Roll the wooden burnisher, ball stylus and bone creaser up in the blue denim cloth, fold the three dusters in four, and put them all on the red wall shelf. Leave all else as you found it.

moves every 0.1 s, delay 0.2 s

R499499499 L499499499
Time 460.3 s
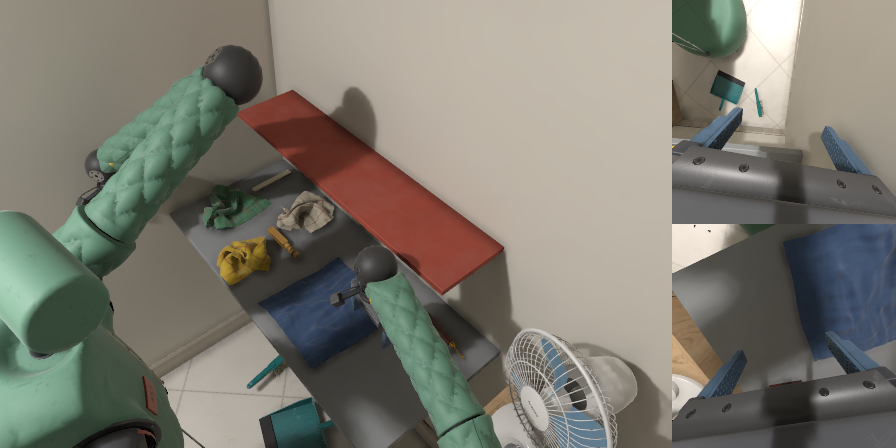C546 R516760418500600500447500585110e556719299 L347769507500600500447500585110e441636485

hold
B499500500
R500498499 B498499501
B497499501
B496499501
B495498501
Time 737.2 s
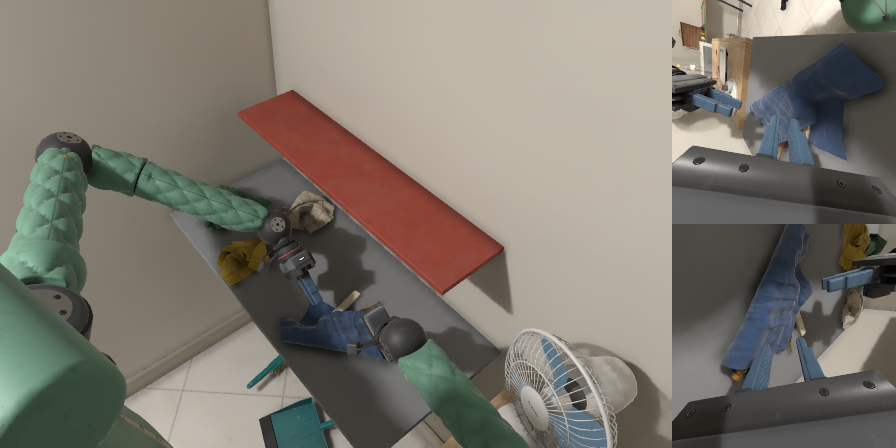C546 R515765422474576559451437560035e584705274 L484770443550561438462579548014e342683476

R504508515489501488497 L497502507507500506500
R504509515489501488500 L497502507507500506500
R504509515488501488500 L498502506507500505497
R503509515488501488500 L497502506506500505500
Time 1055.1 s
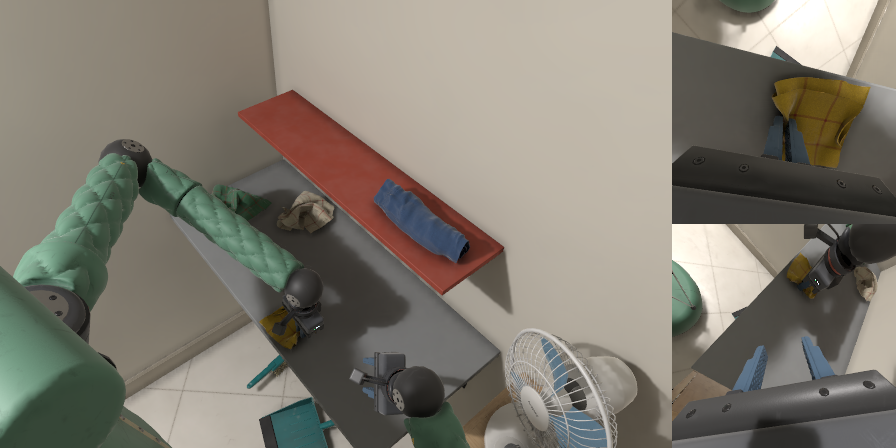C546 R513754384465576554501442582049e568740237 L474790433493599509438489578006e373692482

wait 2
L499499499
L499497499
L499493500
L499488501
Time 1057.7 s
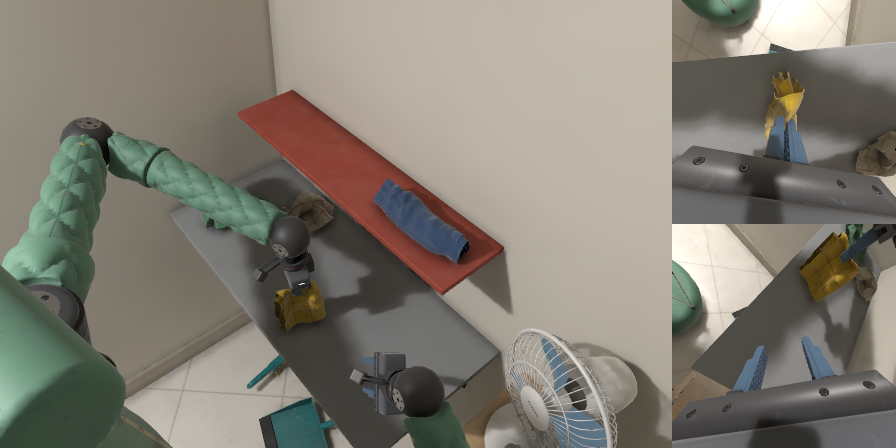C546 R513754384465576554501442582049e568740237 L472758441500600507464493593003e357677481

hold
hold
hold
hold
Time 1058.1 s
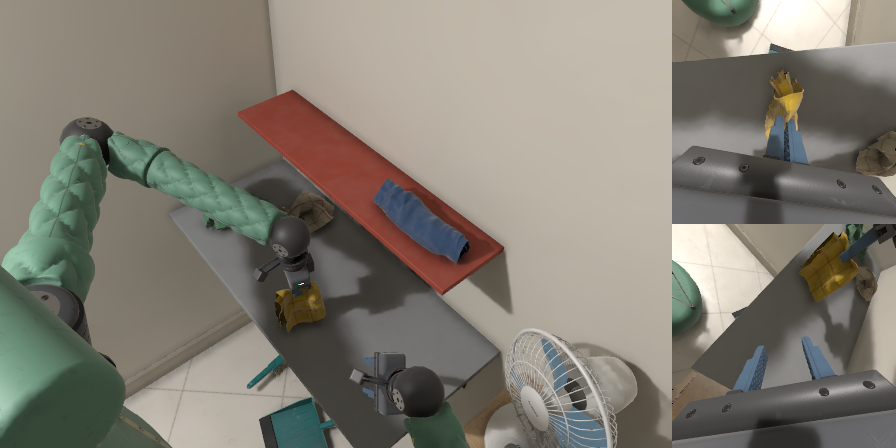C546 R513754384465576554501442582049e568740237 L472758441500600507464493593003e357677481

hold
hold
hold
hold
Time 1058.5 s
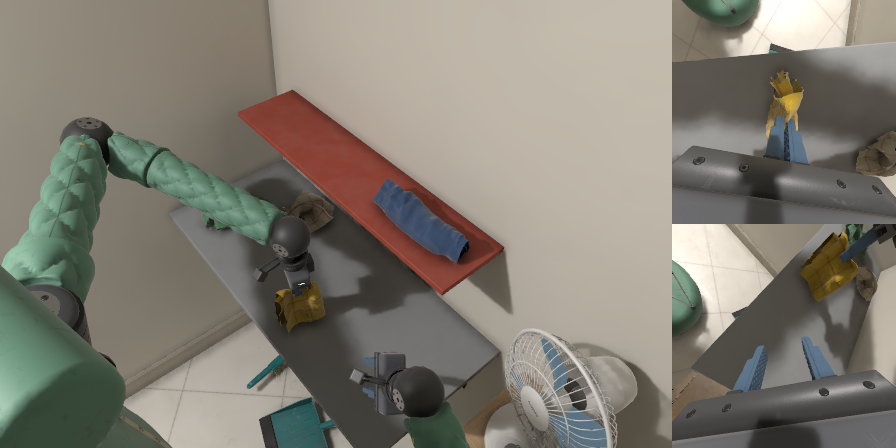C546 R513754384465576554501442582049e568740237 L472758441500600507464493593003e357677481

hold
hold
hold
hold
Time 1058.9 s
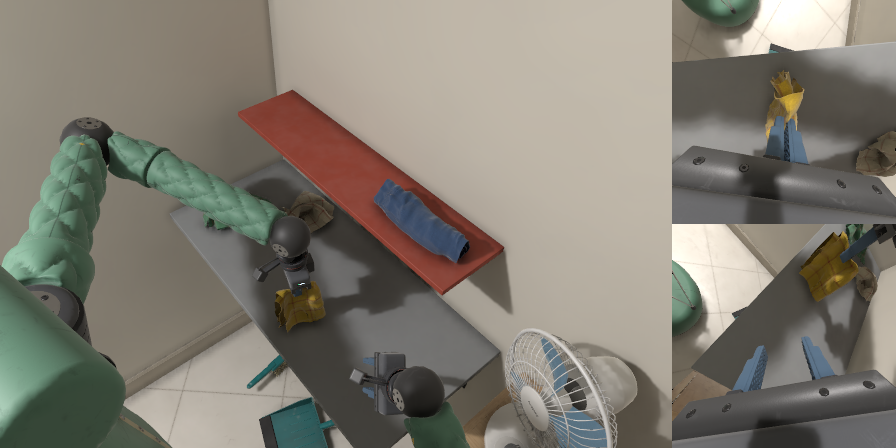C546 R513754384465576554501442582049e568740237 L472758441500600507464493593003e357677481

L499494499500502500500
L499489500501503499500
L499480502502507498500
L499471504502511498500
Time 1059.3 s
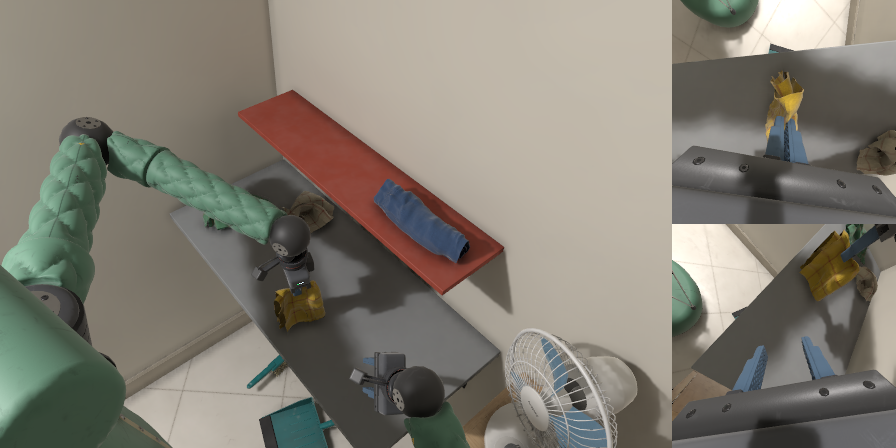C546 R513754384465576554501442582049e568740237 L472757441501600508466493594003e356677481

L498464506503514497500
L498460506504515497500
L498458506504515497500
L498458506504515497500e487486498
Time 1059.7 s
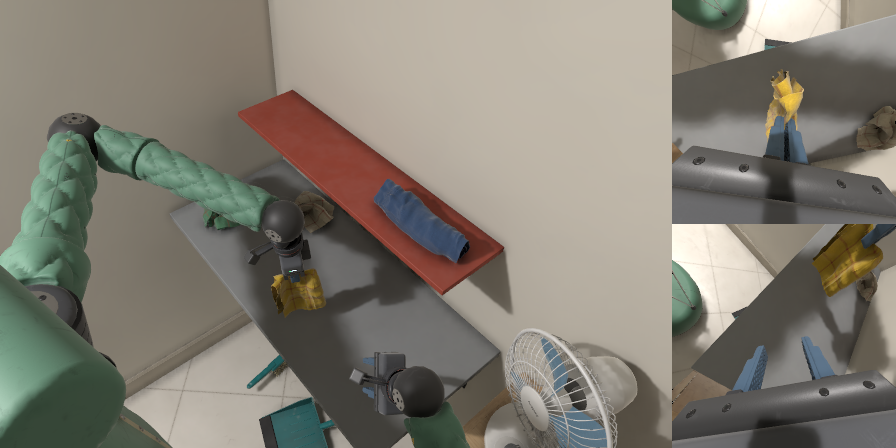C546 R513754384465576554501442582049e568740237 L471745444506599511481491598003e352673480

L498458507504515497500
L499458507504516497500
L499459506504516497500
L499460507505515497500
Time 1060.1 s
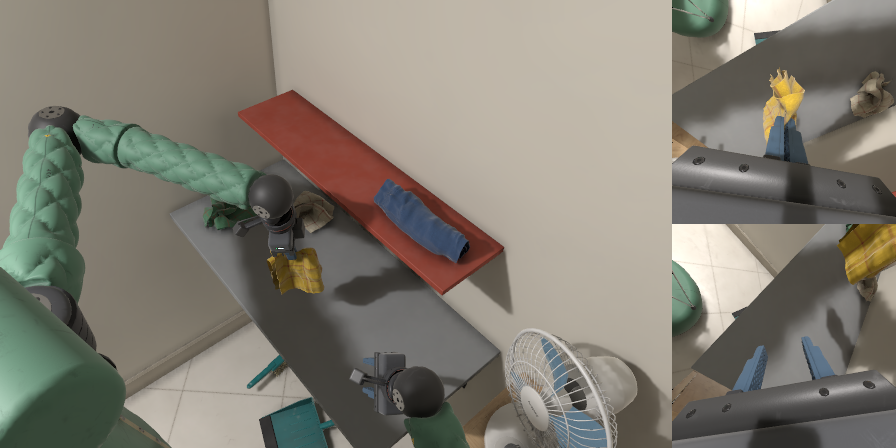C546 R513754384465576554501442582049e568741237 L471728447513598514502485599003e345668478

L500462508506514497500
L501463509507514498500
L502464509508515498500
L503464510508515498500
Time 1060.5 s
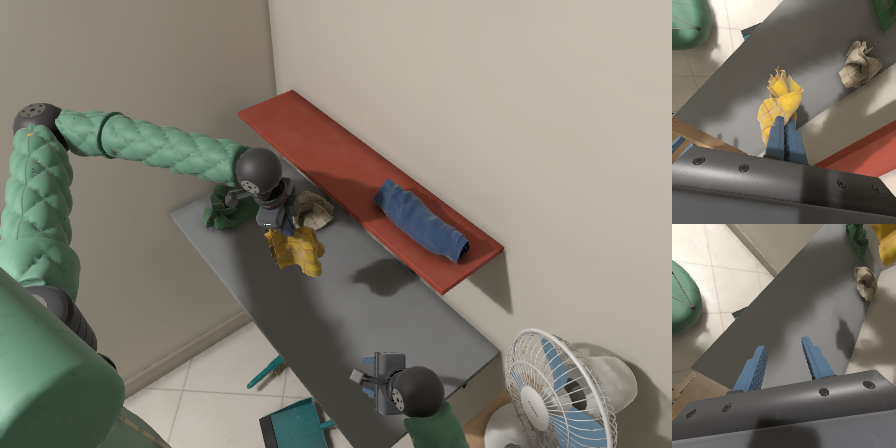C546 R513754384465576554501442582049e568741237 L470712451521596518523478595003e339665476

L503465510508514498500e499492499
L503465510508513498500e500490499
L503464510509514498500e499494500
L503466509509514498500e500495499
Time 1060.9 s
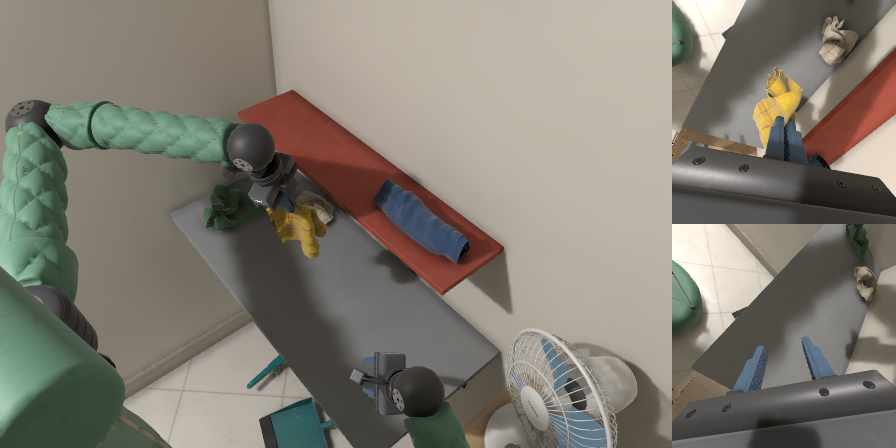C546 R513753384465576554501442582049e568741237 L471697456527593523541467585003e336662475

L505467511509513498500e502495500
L509469514508512498500
L517473519508511498500
L524480523509509497500
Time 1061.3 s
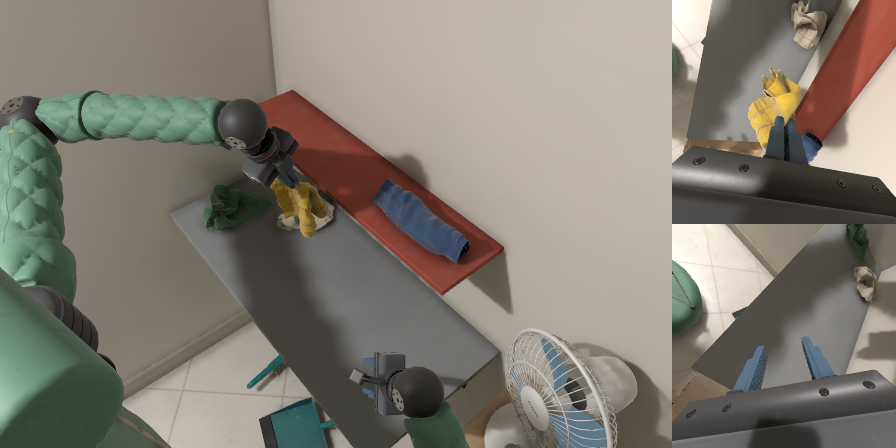C546 R513754384465576554501442582049e568741237 L473684461535589529555456571003e335659474

L530485528509508497500
L533487530508507496500
L533490529507505496500
L531494527506504496500
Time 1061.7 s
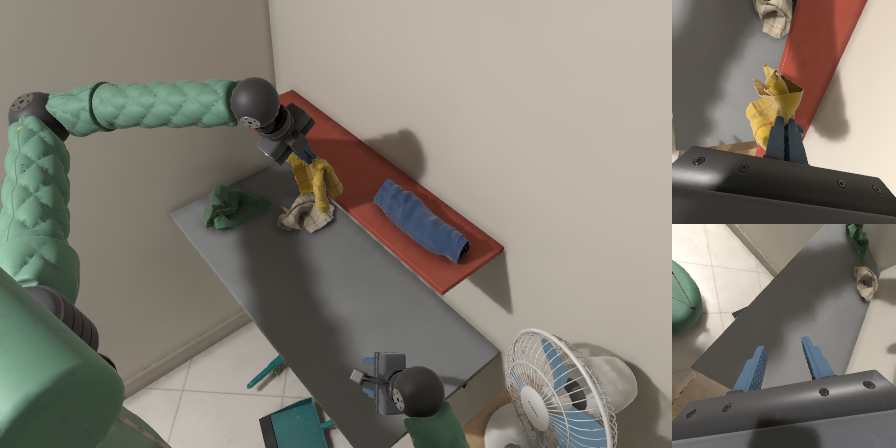C546 R513754384465576554501442582049e568741237 L484676472542585534562447557003e340658476

L529499523504502497500
L528502521503501498500
L526503518502500498500e524498506
L526505519502500498500
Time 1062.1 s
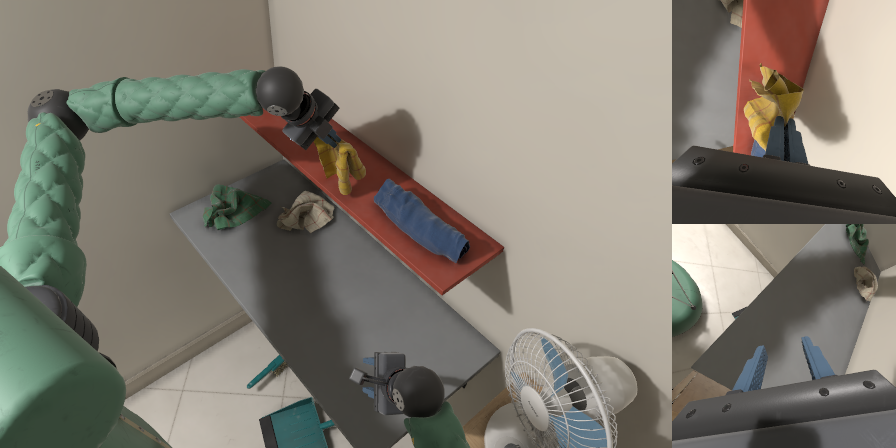C546 R513754384465576554501442582049e568741237 L497675484547580537562440551003e348658479

L526504519502500498500
L525505518502500498500
L524504517502500498500
L521503515502500498500
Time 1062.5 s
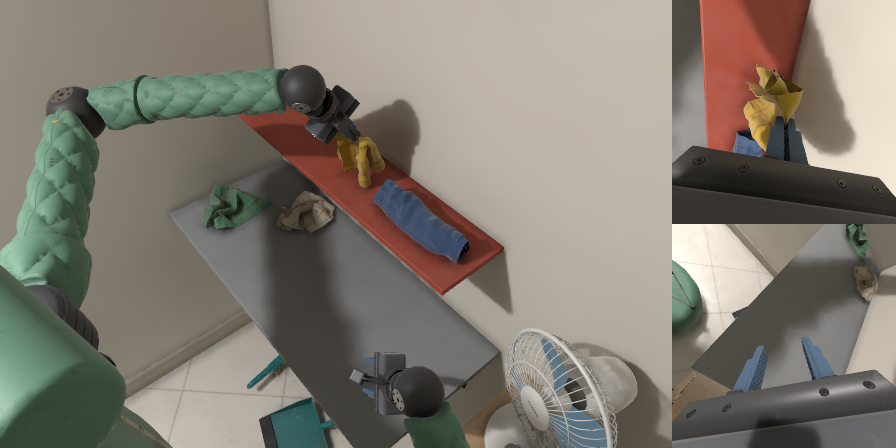C546 R513754384465576554501442582049e568740237 L508678493548578539561438549003e356658481

L514501509
L508500504
L503498500
hold
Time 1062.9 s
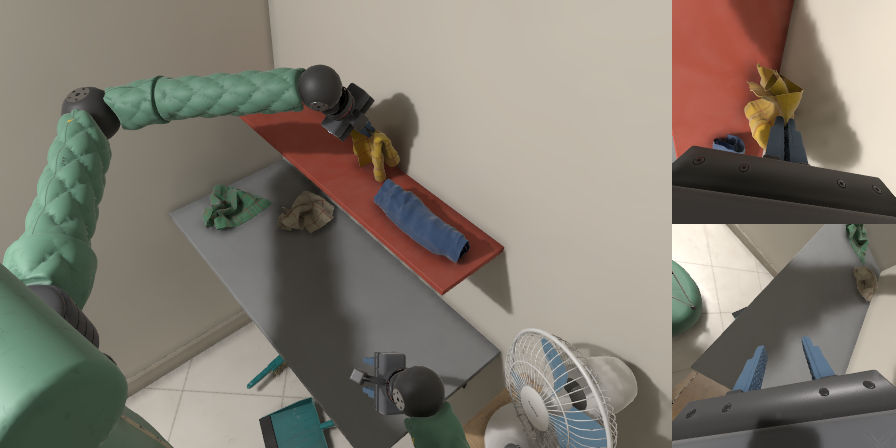C546 R513754384465576554501442582049e568740237 L515680499550577540560436548003e363659483

hold
hold
L500498499
hold
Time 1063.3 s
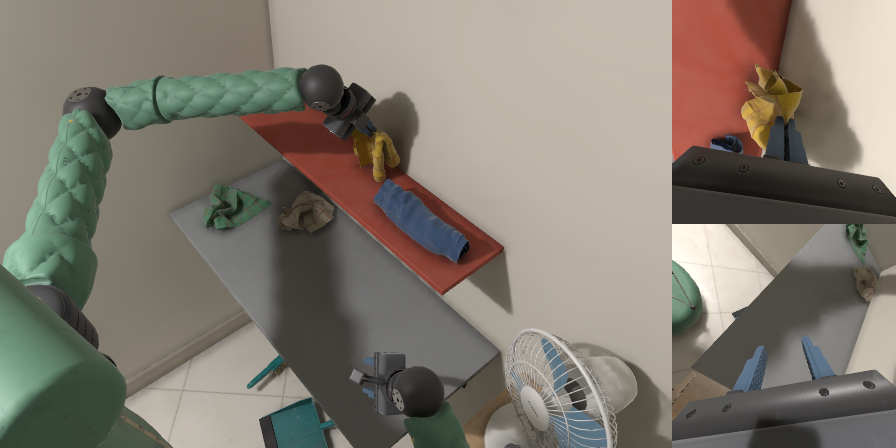C546 R513754384465576554501442582049e568740237 L516680499550577540560436548003e364659483

hold
hold
hold
hold
